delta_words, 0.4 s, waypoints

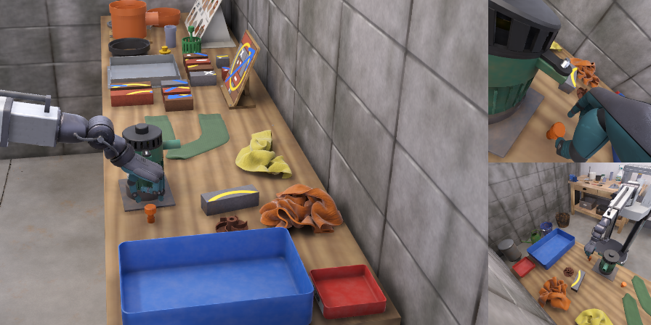R -236 915 1561, 0 100 0, 99 0 15, 23, tips 15 19 122, 15 76 123, 6 36 87, -9 32 78, -18 32 70. Base. Camera 990, 1 46 89, 100 -1 0

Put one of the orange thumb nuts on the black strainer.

R right 1 down 31 tipaway 0t500500500i499500500m500501500r500500499l500500500 B500500500
